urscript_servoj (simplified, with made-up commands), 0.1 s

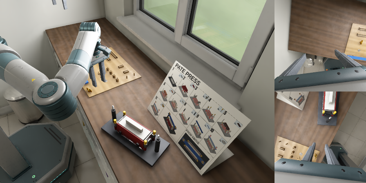R joints 87 93 -75 130 -83 99 -49, 366 -498 180, 0 -1 -100, -100 7 0, 41. L joints 109 37 -94 81 104 -99 45, 676 256 292, 0 0 -100, 0 -100 0, 128. Torso joints 660. Base. Camera -72 -1119 795, 56 48 -68, 65 -76 0
right: servoj([1.5100, 1.6240, -1.3030, 2.2654, -1.4485, 1.7336, -0.8528])
right: rq_move(172)
left: servoj([1.8984, 0.6375, -1.6447, 1.4099, 1.8110, -1.7323, 0.7833])
left: rq_move(0)
set_torso([0.660])
set_base([0.000, 0.000, 0.0000])

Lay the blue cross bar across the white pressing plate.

right: servoj([1.4896, 1.4413, -1.2894, 2.3458, -1.4400, 1.7206, -0.5381])
set_base([0.000, 0.000, -0.0001])
